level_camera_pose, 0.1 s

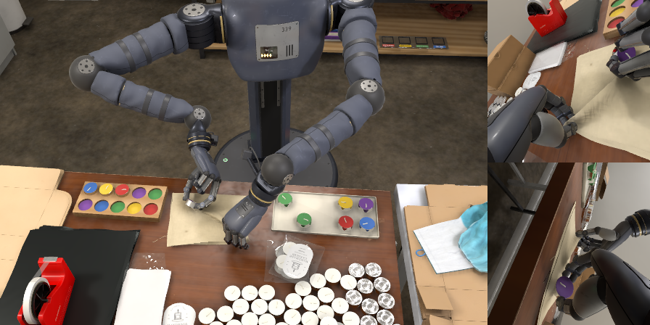R -184 1003 743, -51 52 -68, 80 0 -60, 31, tips 15 23 124, 24 70 126, 6 68 125, -10 42 60, -22 40 54. L -65 1016 642, 0 100 0, 84 0 55, 0, tips 16 -42 122, 21 -58 125, 4 -56 125, -13 -52 121, -28 -54 109. Base. Camera 1032, -4 76 65, 100 5 0
R454751436449552432580500440031t500500500i500500500m500500500r500500500l500500500 L484754410500600500584500555000t500500500i500500500m500500500r500500500l500500500 B500500500

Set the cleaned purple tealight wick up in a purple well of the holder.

R444750443450558436579500439016t501507499i500496499m500497499r500500501 Lt501489496i499508497m500504498
